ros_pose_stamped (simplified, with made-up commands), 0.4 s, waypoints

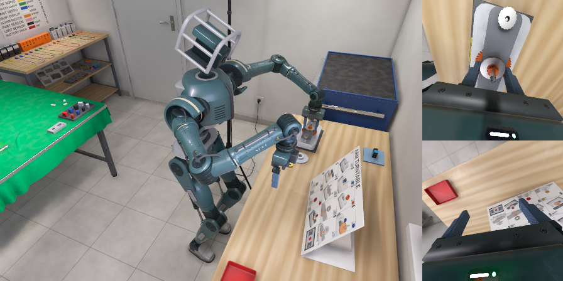R 487 -252 312, 0 0 -100, 0 100 0, 110. L 444 415 84, 0 1 -100, 100 5 0, 51. Base. Camera 669 -993 1037, -42 67 -61, 86 51 -3
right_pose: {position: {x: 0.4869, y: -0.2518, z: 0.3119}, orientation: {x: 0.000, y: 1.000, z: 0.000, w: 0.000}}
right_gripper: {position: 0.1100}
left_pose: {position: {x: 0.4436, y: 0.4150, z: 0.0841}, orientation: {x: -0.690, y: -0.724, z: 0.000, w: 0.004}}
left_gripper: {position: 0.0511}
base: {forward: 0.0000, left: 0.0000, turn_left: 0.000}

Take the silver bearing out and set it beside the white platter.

left_pose: {position: {x: 0.4436, y: 0.4151, z: 0.1075}, orientation: {x: -0.690, y: -0.724, z: 0.000, w: 0.004}}
left_gripper: {position: 0.0396}
